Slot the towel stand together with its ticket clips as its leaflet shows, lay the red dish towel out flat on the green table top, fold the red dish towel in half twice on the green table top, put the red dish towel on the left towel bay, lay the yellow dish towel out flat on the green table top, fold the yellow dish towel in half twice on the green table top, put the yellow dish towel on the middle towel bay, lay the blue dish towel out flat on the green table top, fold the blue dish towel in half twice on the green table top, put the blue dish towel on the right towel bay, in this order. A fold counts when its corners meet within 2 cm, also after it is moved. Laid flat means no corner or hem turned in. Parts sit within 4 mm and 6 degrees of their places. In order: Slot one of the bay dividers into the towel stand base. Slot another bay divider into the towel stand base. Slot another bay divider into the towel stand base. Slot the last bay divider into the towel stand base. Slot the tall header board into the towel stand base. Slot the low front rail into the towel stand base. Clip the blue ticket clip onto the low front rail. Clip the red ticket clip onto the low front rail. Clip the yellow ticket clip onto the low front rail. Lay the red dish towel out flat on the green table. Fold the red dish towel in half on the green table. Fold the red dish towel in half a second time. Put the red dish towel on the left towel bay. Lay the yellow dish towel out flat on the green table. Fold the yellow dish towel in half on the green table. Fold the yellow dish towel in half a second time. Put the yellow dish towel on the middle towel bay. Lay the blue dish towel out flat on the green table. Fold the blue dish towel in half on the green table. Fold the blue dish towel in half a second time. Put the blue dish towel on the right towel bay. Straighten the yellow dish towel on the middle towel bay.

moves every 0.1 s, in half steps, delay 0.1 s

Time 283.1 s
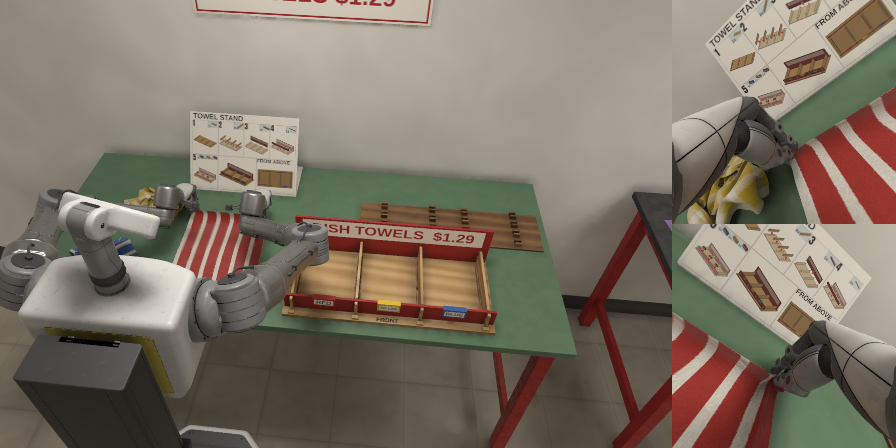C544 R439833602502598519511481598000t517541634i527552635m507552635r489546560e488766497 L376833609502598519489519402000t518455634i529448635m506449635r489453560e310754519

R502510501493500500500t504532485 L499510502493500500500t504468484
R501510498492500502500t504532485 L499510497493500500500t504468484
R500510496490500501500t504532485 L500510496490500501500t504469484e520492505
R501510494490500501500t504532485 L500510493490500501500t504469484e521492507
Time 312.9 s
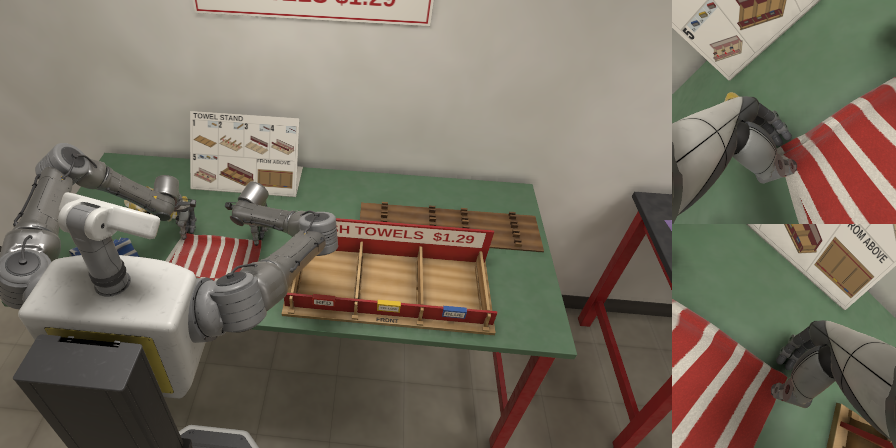C544 R438837573496594467510533594032t515527634i526575635m507574635r489544571e494757499 L375837580496594467489466406032t515473634i526425635m506425635r489457571e323723526

R502496513510500499500 L502498513507498500500i500501500
R502498513510500499500 L502498513508500498500
R502496513508500498500 L502496513510500499500
R500492512508500498500 L501492510510500499500
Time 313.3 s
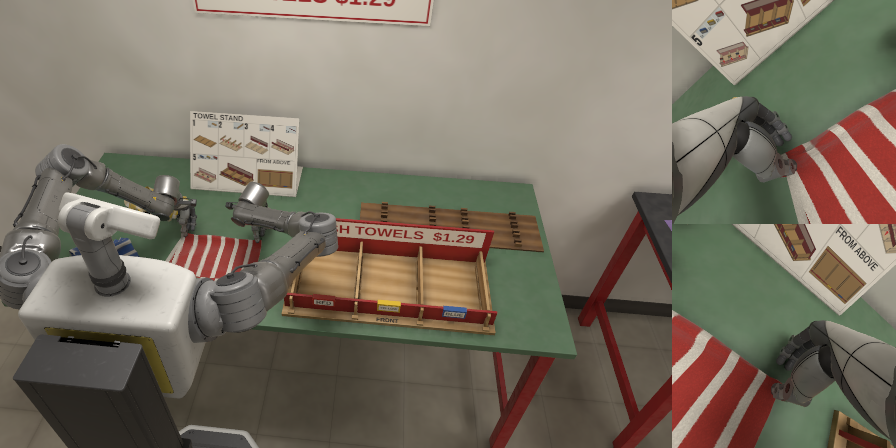C544 R439837576497596472510529595030t515528634i526574635m507574635r489544571e494757498 L375837583497596471490471405030t515473634i526427635m507426635r489457572e322724526

R499486509510500499500 L501486505510500499500
R501480503512502500500 L499480502511500497500
R501474498513500498500 L500474500513500498500
R500470493513500498500 L497472494513500498500e481488496
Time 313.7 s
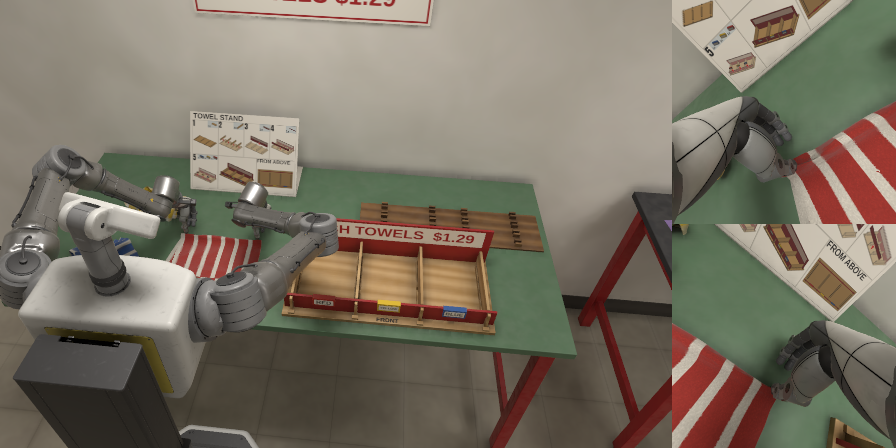C544 R439834579497598479511521597030t515528634i526574635m507574635r489544571e495757498 L376834586498598479490479403030t515473634i526426635m507426635r489457572e319724526

R496468486513500498500 L495470485513500498500
R494466471513500498500 L487468470513500498500
R487464454512500500500e530492485 L483464453513500498500
R486464444512500500500 L481464445510500499500
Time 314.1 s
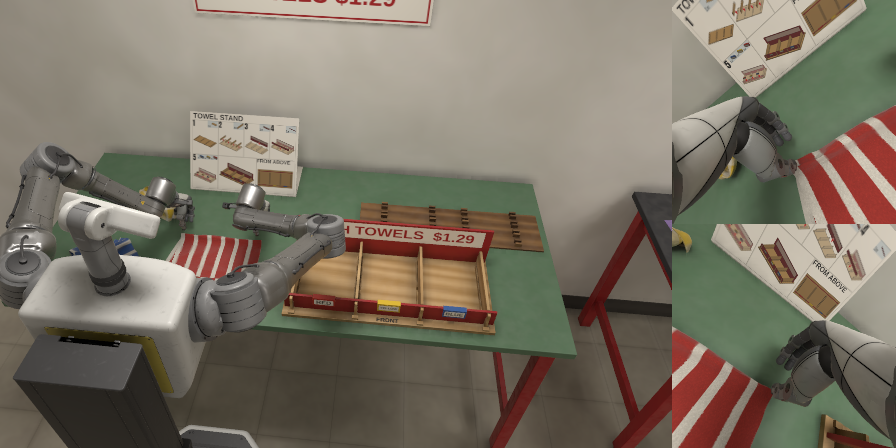C544 R439829578499599488511513599030t515528634i526574635m507574635r489544571e500756495 L375829585499599488490488401030t515473634i526426635m507426635r489457572e312720524

R487468442510500499500 L481468441510500499500
R491482439507500500500 L479482440507500500500
R497494436504500500500 L477494439503500499500e464500486
R498504435503500499500 L476502438503500499500e464502486
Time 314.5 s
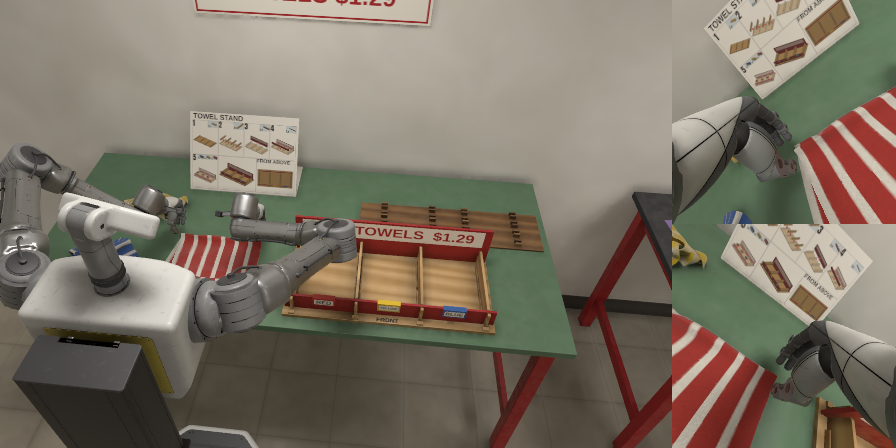C544 R436822565499600497511503599030t515528634i526574635m507574635r489544571e507756491 L371822572500600497490497401030t515473634i526426635m507426635r489457572e300719520

R501506434 L475506435e469508487
R502506432 L475508435
R501506434500500500500e520510477 L476506438500502500500
R501504443503500499500e515506481 L480504447
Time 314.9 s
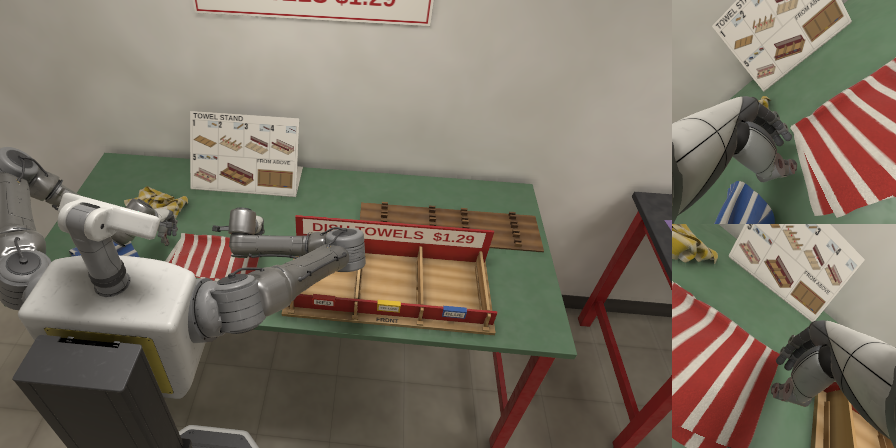C544 R437823551499600499511501599030t515528634i526574635m507574635r489544571e513759485 L366823559500600499490499401030t515473634i526426635m507426635r489457572e293720516

R502504457 L484504456502500501500
R501504475 L492502474
R500502488
hold
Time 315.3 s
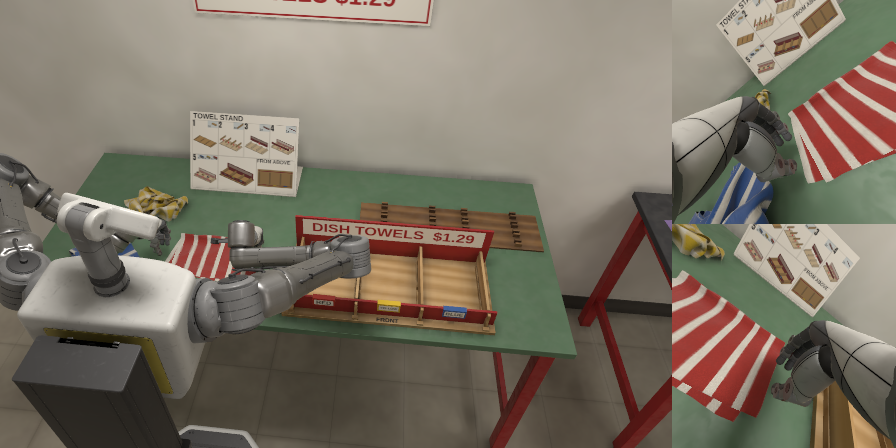C544 R437824542500600501511499599030t515528634i526574635m507574635r489544571e516761481 L362824550500600500489500401030t515473634i526427635m507426635r489457572e288722514

hold
L499498497
hold
R498498496 L502500497t500502500i500497500m500498500
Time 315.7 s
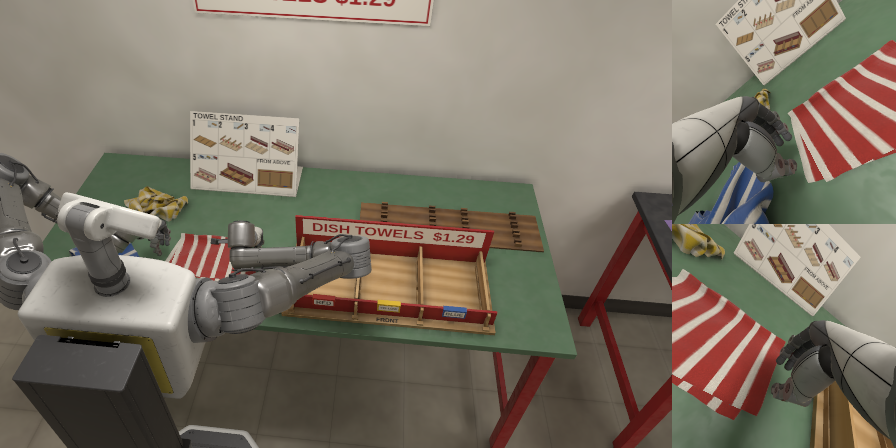C544 R437824541500600500511500599030t515528634i526574635m507574635r489544571e516761481 L362824550500600500489500401030t515473634i526427635m507426635r489457572e288722514

R492504491505498499500 L506506497t499506500i500494500m500494500
R484512484513498498500 L515514495501500498500t499509500i500491500m500491500
R472524472520500498500 L526524492t498509500i500491500m500491500
R464532463524500498500 L534532489503500499500
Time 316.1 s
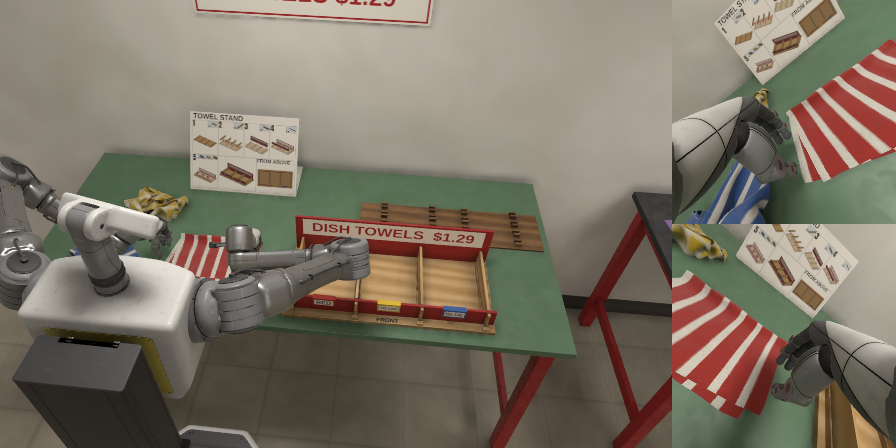C544 R435825540500600504511495599030t515528634i526574635m507574635r489544571e515763481 L364825549500600500489500401040t514478634i526421635m507421635r489457572e289724514

R460534461525500496500 L534536489e540538518
R466536467523500497500 L530536492503500499500e533532514
R476534477515500497500 L520532493
R487528486508500498500 L509526496
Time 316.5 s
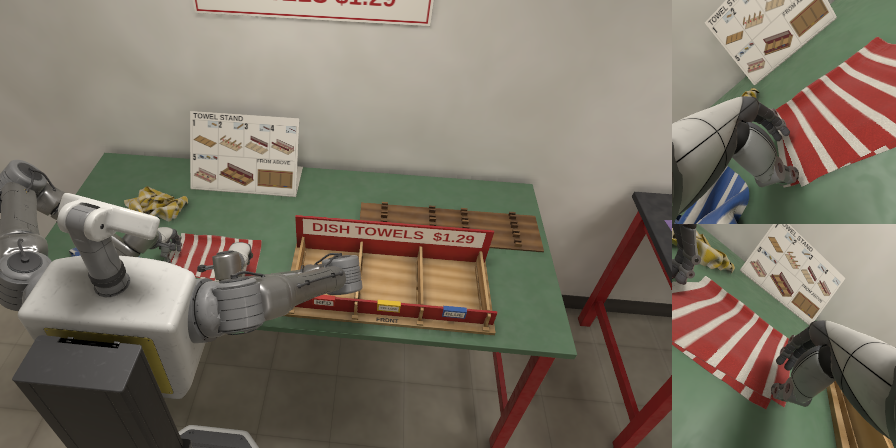C544 R428832534502598522510478597030t515528634i526574635m507574635r489544571e509776477 L371833548501600502489502401052t513483634i526415635m507415635r489457572e296731518

R495518493 L504516498
R499510497502500501500e499500502 L501508498
L501502498
hold
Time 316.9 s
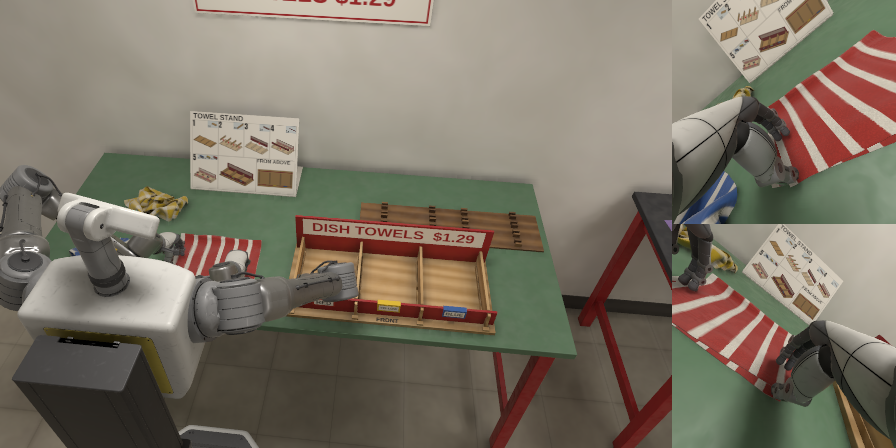C544 R426837532503597526510474596030t515528634i526574635m507574635r489544571e507780476 L372837548501600502489502401052t513483634i526415635m507415635r489457572e297735518

R501498498
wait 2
R501500498 L499500497
R501502498 L499502497502500501500
R499504497
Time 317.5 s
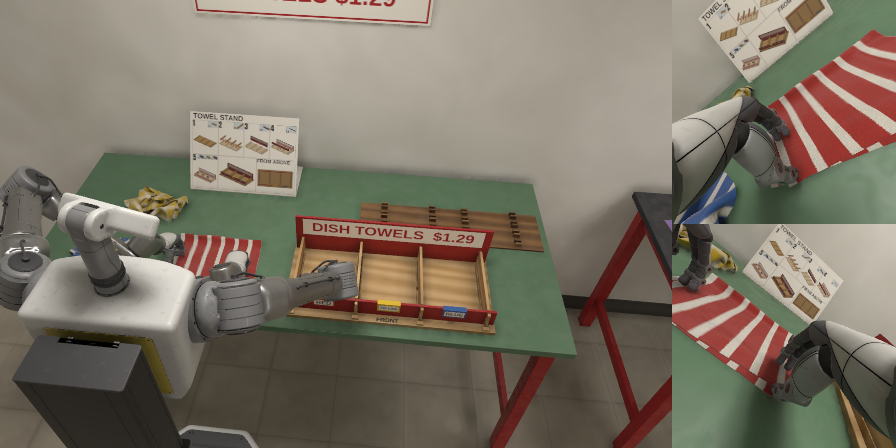C544 R426837532503597526510474596030t515528634i526574635m507574635r489544571e508780476 L372838548501600502489502401052t513483634i526415635m507415635r489457572e297735518

R499504497 L501502498
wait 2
R500502500
Rt500498501
hold
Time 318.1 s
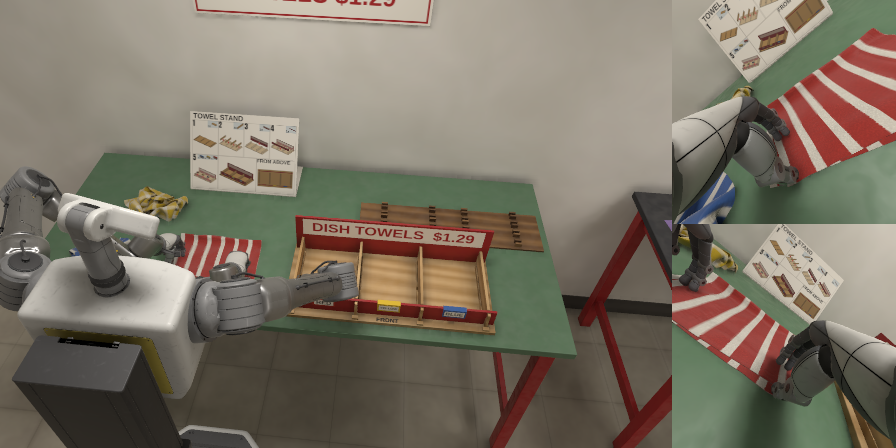C544 R426838532503597526510474596029t515529634i526574635m507574635r489544571e507780476 L372838548500600503489503401052t513483634i526415635m507415635r489457572e298736518

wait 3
Rt500497500 L500498500
hold
hold
L498498499
hold
hold
L500500500
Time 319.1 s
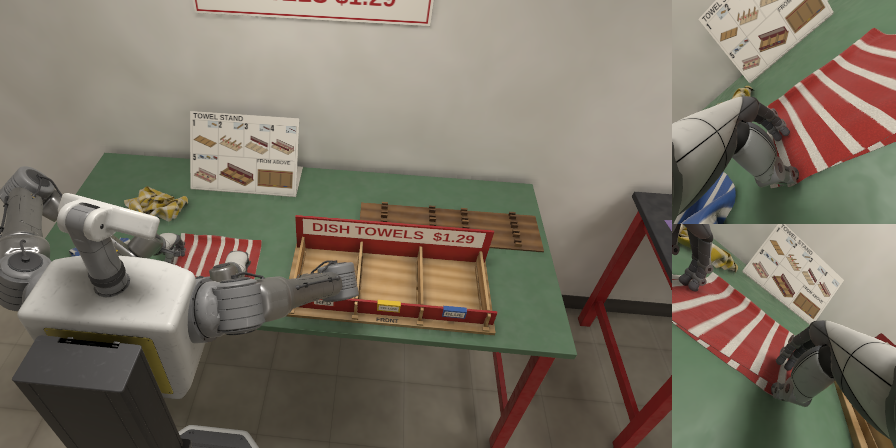C544 R426838532503597526510474596030t515528634i526574635m507574635r489544571e507780476 L372838548500600503489503401052t513483634i526415635m507415635r489457572e297736518

Rt499497501 L498502499500502500500
L496500500500504500500
L490500501500506500500
L488500505500508500500
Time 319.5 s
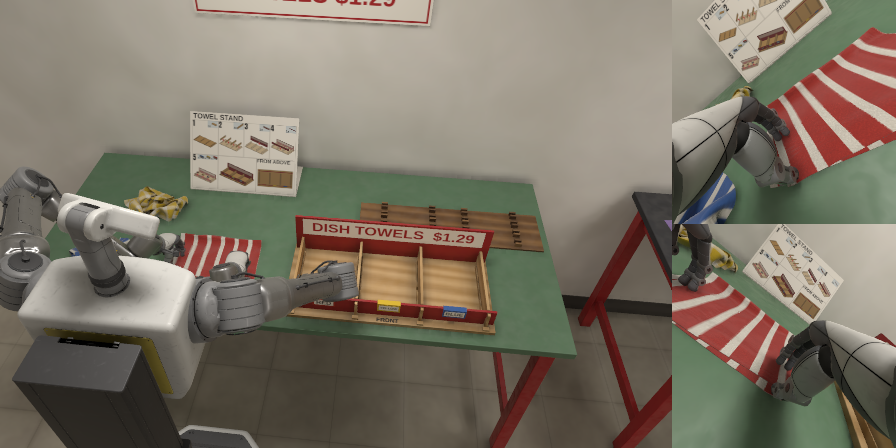C544 R426838532503597526510474596030t515528634i526574635m507574635r489544571e507780476 L372838548500600502487502401052t513483634i526415635m507415635r489457572e297736518

L488500505500508500500t500501499
Rt499496501 L489500503500506500500
L492500502
L496498500500502500500
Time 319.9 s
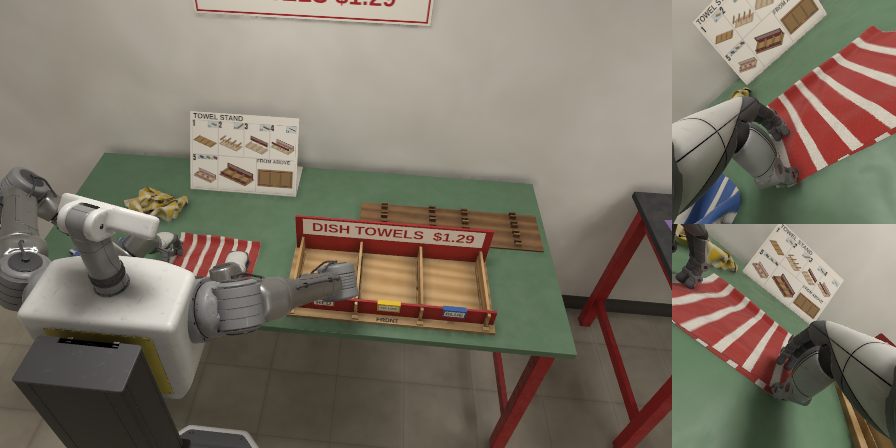C544 R426838532503597526510474596030t515528634i526574635m507574635r489544571e507780476 L369839549500600502483502402053t513484634i526415635m507415635r489457572e294735517

hold
Lm499499500
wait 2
L498500499t500500501
L495500501500502500500
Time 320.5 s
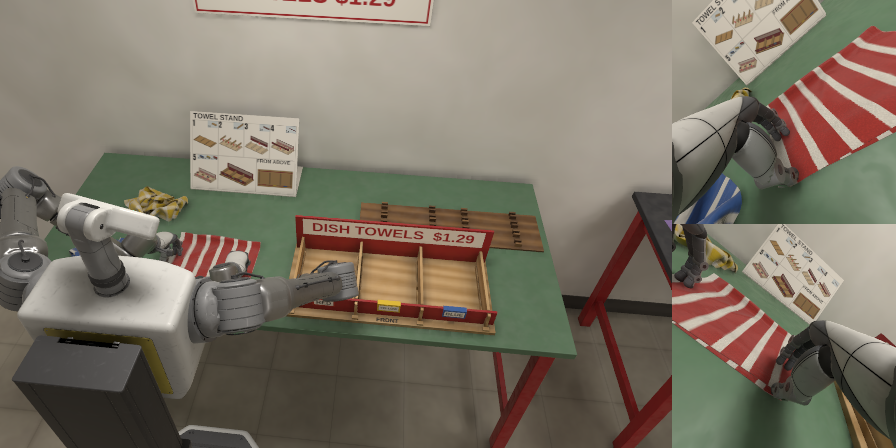C544 R426837532503597526510474596030t515528635i526574635m507574635r489544571e507780476 L369839549500600502482502402053t513484633i526415635m506414635r489457572e294735517

Rt499495500 L492498502500504500500e498496499
L487500502500504500500e492492498
L486500504501504498500e489494496
L486500504502504501500e491500495
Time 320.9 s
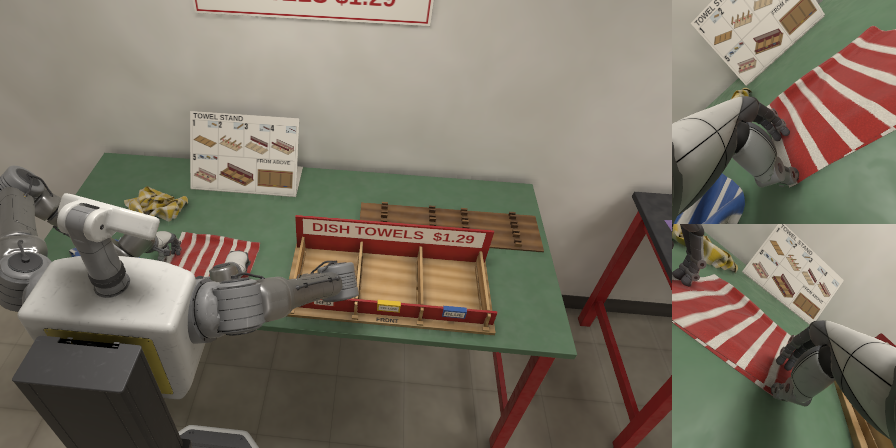C544 R426838532503597526510474596030t515528634i526574635m507574635r489544571e507780476 L367839550500600502480502402053t513484634i526415635m506414635r489457572e292734516

L488500505502504501500e493500496
L492500502
L496500500t500499499
hold
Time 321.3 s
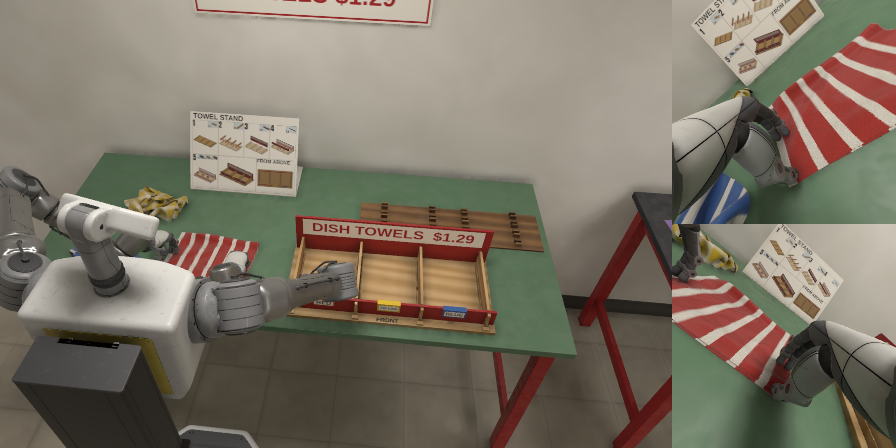C544 R426838532503597526510474596030t515527634i526574635m507574635r489544571e507780476 L365839551500600502478502403053t513484634i526415635m506414635r489457572e290733515

hold
R500498496
R501492494500498500500
R500480496498494499500t499497501 Lm501500500
R499464497496490500500t500501500 Lt500500501
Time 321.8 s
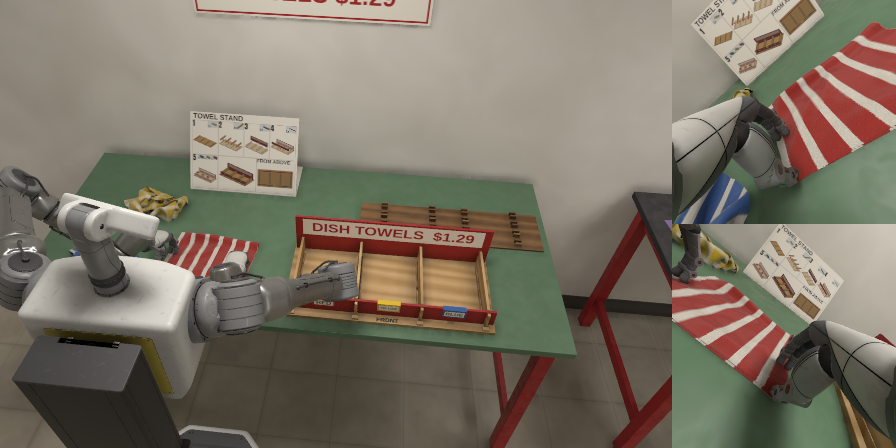C544 R426837532503597525509475596034t514524634i526574635m507574635r489544571e508780476 L365839551500600502478502403053t513484633i526415635m506414635r489457572e290733515

R499450502493484500500t501504500e523452516
R500446504490480501500e529438519
R501456505490482501500
R501470503493488500500
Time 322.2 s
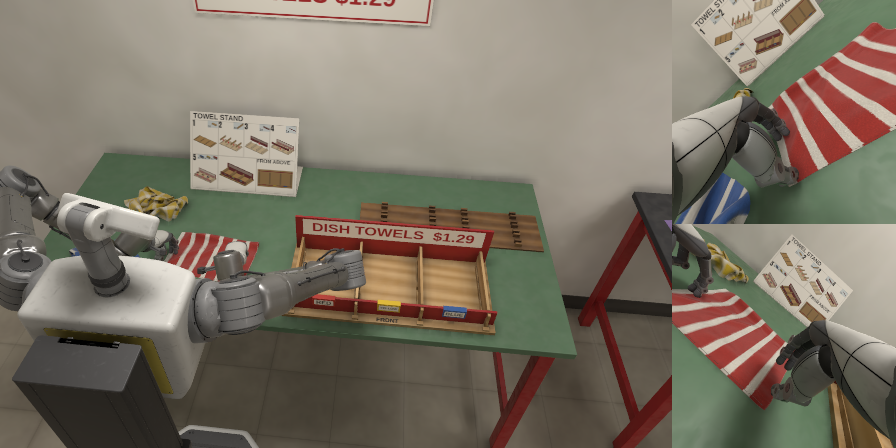C544 R426827532500598520498480598031t515527635i526574635m507574635r489544571e512771479 L365839551500600502477502403053t513484634i526415635m507414635r489457572e290733515

R500484500497494501500
R498492499
R499498497
hold
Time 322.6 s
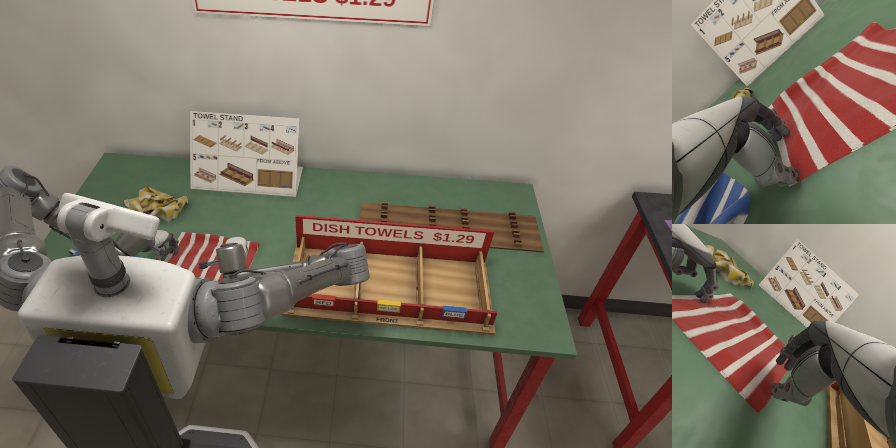C544 R426824533499598518494482598030t515527635i526574635m507574635r489544571e514766479 L365839551500600502477502403053t513483634i526415635m507414635r489457572e290733515

Lt500501500
hold
R500500500
hold
R501500498
hold
Lt500501499
hold
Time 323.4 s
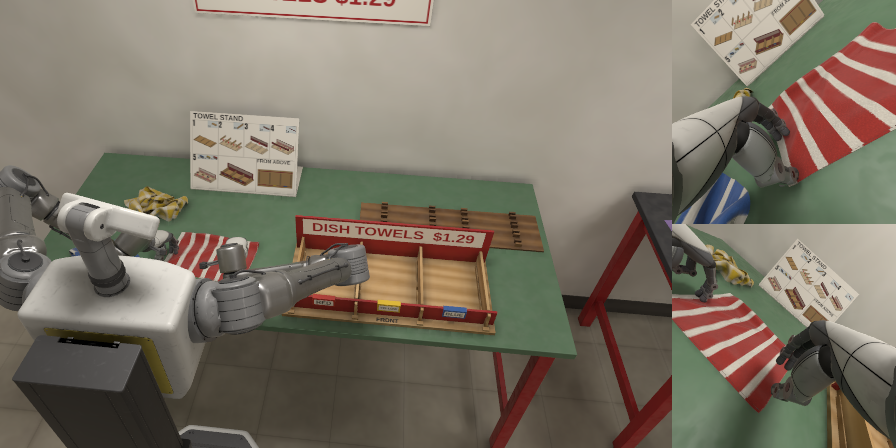C544 R426824533499598518494482598030t515527635i526574635m507574635r489544571e514767479 L365839551500600502477502403053t513484634i526415635m507414635r489457572e290733515

L499498497
L500492500t500501500
L501480505500502500500m499500500
L506468513t500500501
L506470513501502498500
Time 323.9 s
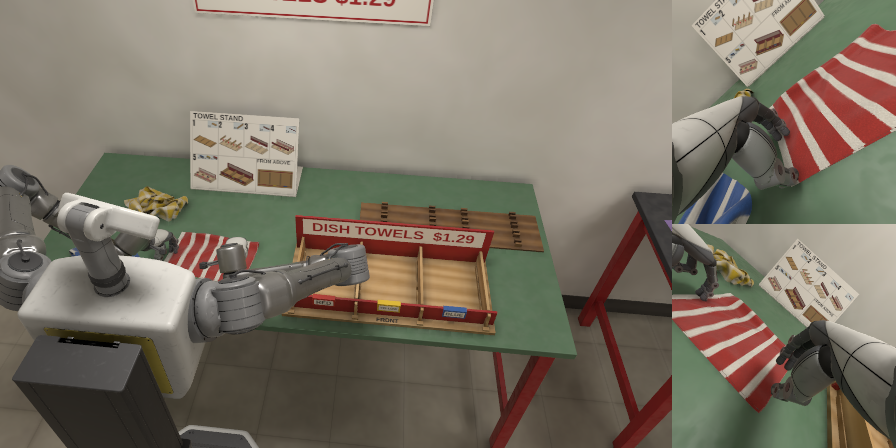C544 R426824533499598518494482598030t515527635i526574635m507574635r489544571e514767479 L365837552500600502477502403054t513485633i526415635m507414635r489457572e290732515

L504484505
hold
hold
hold
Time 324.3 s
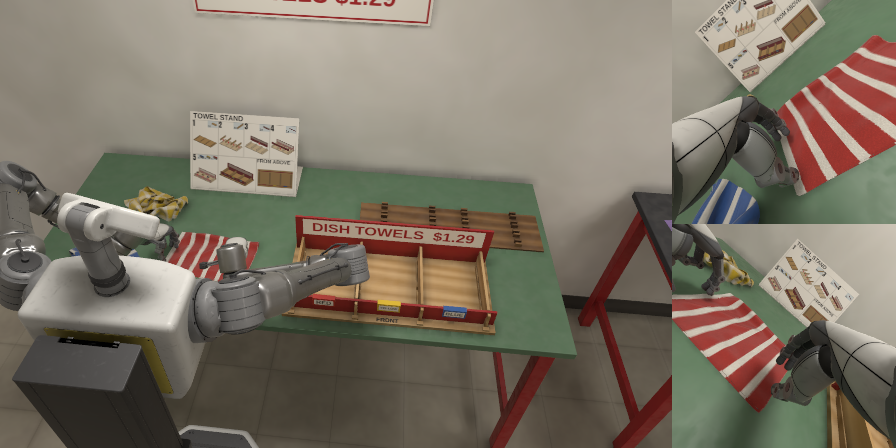C544 R426824533499598518494482598030t515527635i526574635m507574635r489544571e514767479 L366833553501600503476503403053t513484634i526415635m506414635r489457572e290729515

Re499500502 L512482528499502502500t501496500i500504500m500503500e519480511
L524468555499504502500t501493500i500507500m500507500e535462520
L532472573500506500500t502490500i500510500m500510500e545468521
L533484579500508500500t501495500i500505500m500505500e548484521
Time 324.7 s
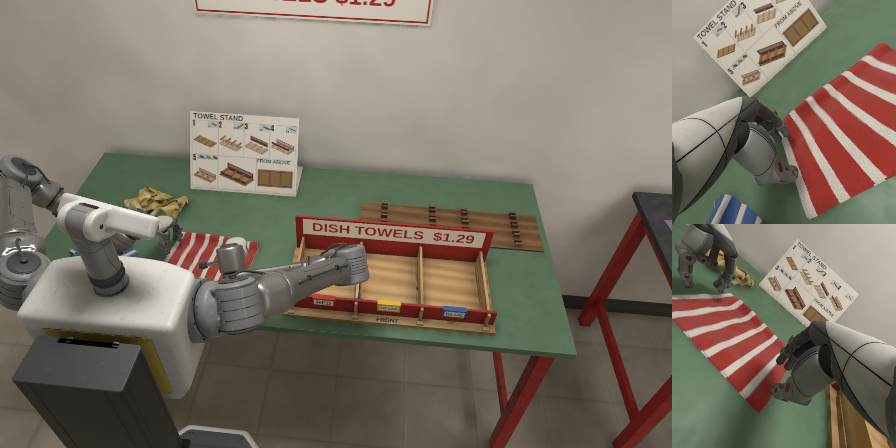C544 R426824533499598518494482598030t515527635i526574635m507574635r489544571e514767479 L369830561500600502474502403044t514480634i526420635m506419635r489457572e293725517

L533494579500506500500t501496500i500505500m500505500
L533504572500506500500t501497500m500503500
L525518553t500494499i500504499m500504499r500500499
L515526534503502499500t500499500i500501500m500501500r500499500
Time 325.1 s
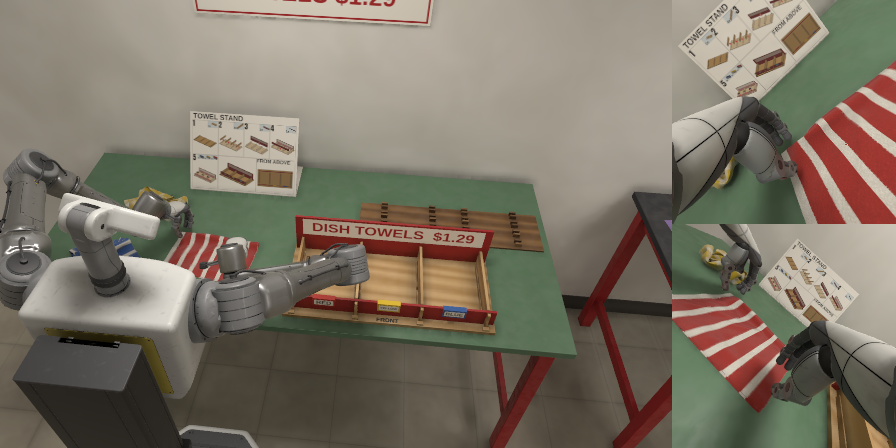C544 R426824533499598518494482598030t515527635i526574635m507574635r489544571e514767479 L375830578500600501469501405032t514474634i526426635m506425635r489457572e304724521

L505532515t500498500i500501500m500501500r500499500
L501532503t500491498i499504499m500504499r500500498
L499526497t500500501i500499500m501500500r500501500
L499516497t500502500
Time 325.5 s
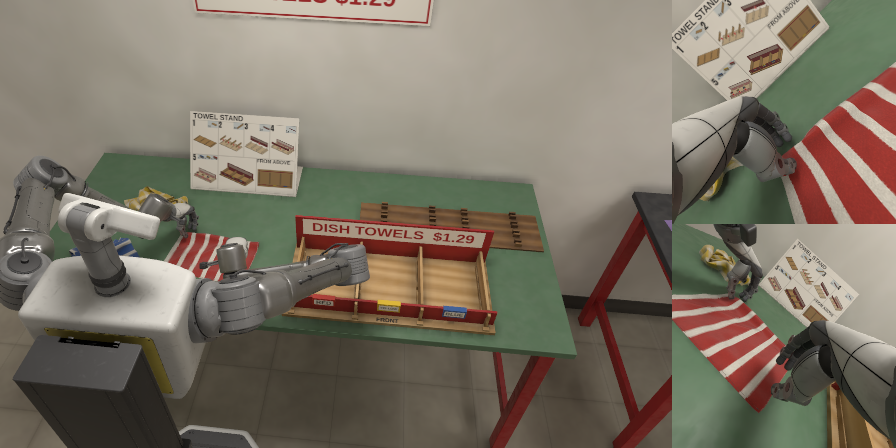C544 R426824533499598518494482598030t515527635i526574635m507574635r489544571e514767479 L377837581501600501469502405023t516468633i525429635m506428635r489456570e307730522

L499508497t499505501r500500501
hold
hold
hold
L498494499t500498500i500501500m500501500e508492502
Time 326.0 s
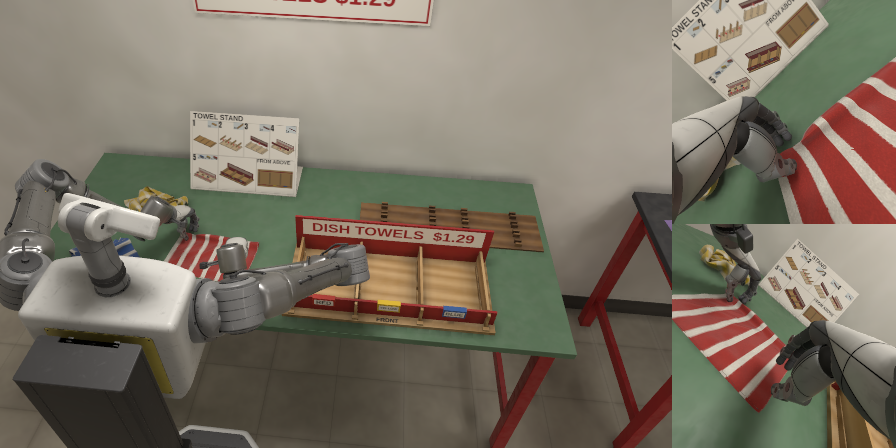C544 R426824533499598518494482598030t515527635i526574635m507574635r489544571e514767479 L377838581501600502469502405030t515472634i526426635m507426635r489457571e307733522

L499490497t501495500i500504500m500504500
Lt501494500i500505500m500505500
L499498497t501495500i500505500m500505500
Lt501496500i500505500m500505500
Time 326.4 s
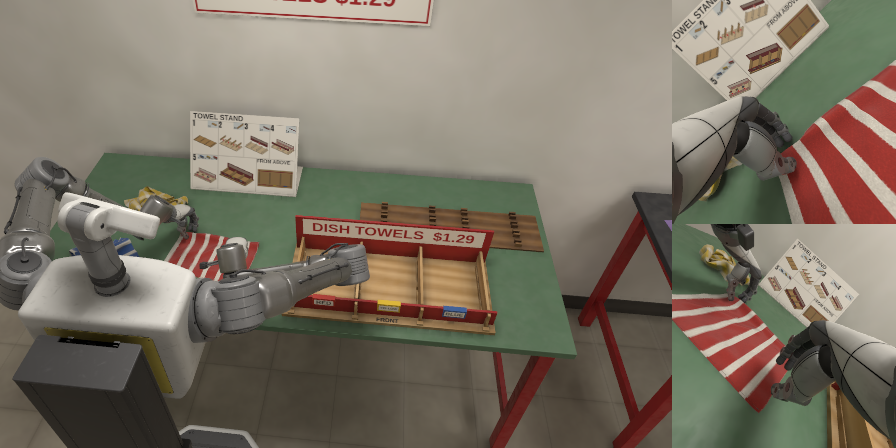C544 R426824533499598518494482598030t515527635i526574635m507574635r489544571e514767479 L377837581501600502469502405025t515469634i526428635m507428635r489457571e308731522

Lt501496500i500505500m500505500
Lt501496500i500505500m500505500
Lt501496500i500505500m500505500
Lt501496500i500505500m500505500
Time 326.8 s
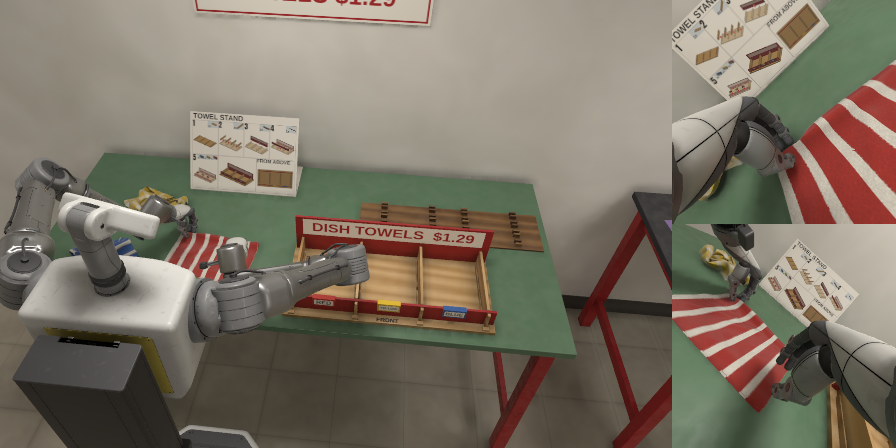C544 R426824533499598518494482598030t515527635i526574635m507574635r489544571e514767479 L377837581501600502469502405012t516463634i526435635m507435635r489457571e308731522

Lt501496500i500505500m500505500
Lt501496500i500505500m500505500
Lt501496500i500505500m500505500
Lt501496500i500506500m500505500
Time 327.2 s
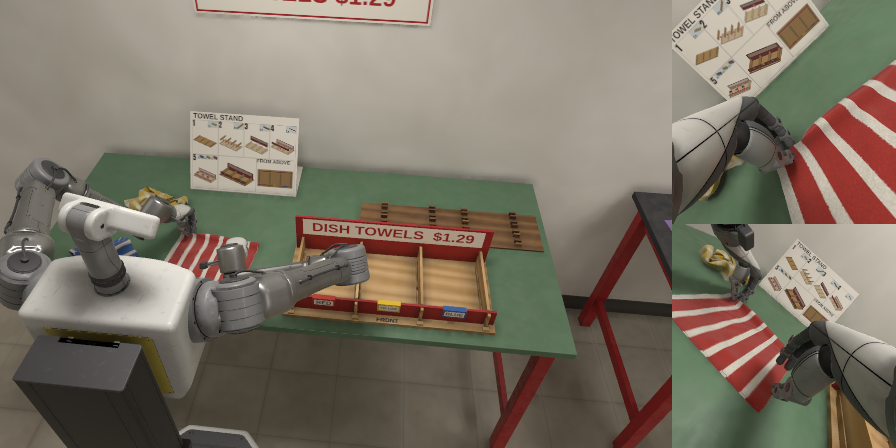C544 R426824533499598518494482598030t515527635i526574635m507574635r489544571e514767479 L377837581501600502469502405001t517459634i526441636m507441635r489457571e308731522

Lt501495500i500506499m499506500
Lt501493500i499506499m499506500
Lt501493498m499504498
Lt502488497i498507498m500506497r500500498
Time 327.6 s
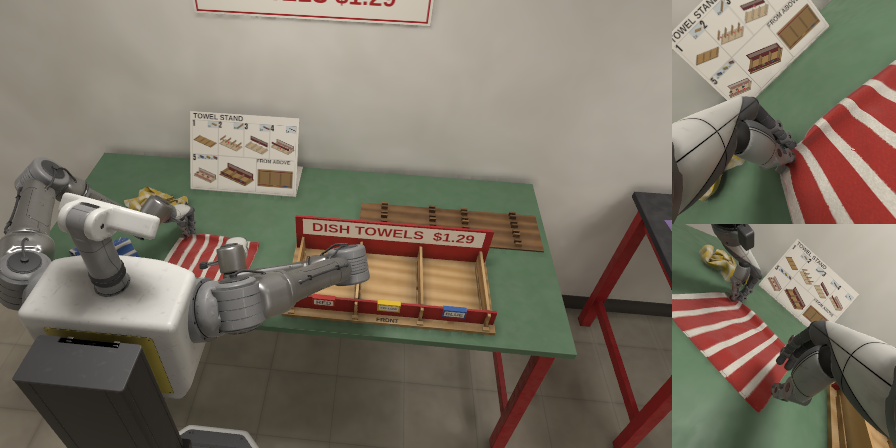C544 R426824533499598518494482598030t515527635i526574635m507574635r489544571e514767479 L377837581501600502469502405000t517460636i527444636m507445637r489457571e308731522

Lt502483494i497509496m499509495r500500497
Lt502481494i497509497r500500497
Lt502482494r500500497
Lt502482494r500500497
